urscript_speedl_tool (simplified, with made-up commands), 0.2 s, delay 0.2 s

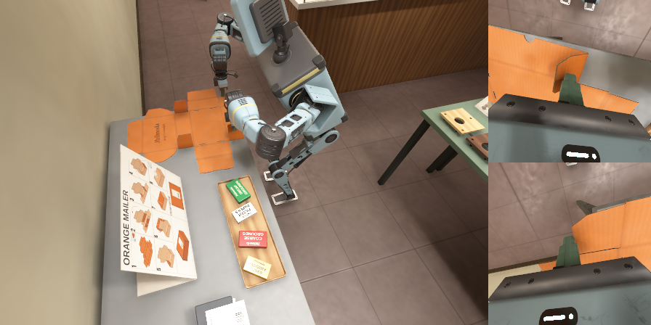R -118 991 1246, 1 100 0, 24 -1 -97, 0. L -42 937 923, -3 99 15, 22 15 -96, 0. Base. Camera 1000, 0 80 60, 100 -1 0

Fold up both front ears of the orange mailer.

right: speedl(in_tool([0.000, 0.000, 0.000, 0.00, 0.00, 0.00]), a=5)
right: rq_move(255)
left: speedl(in_tool([0.002, -0.009, 0.078, 0.00, 0.00, 0.00]), a=5)
left: rq_move(254)
set_base([0.000, 0.000, 0.00])
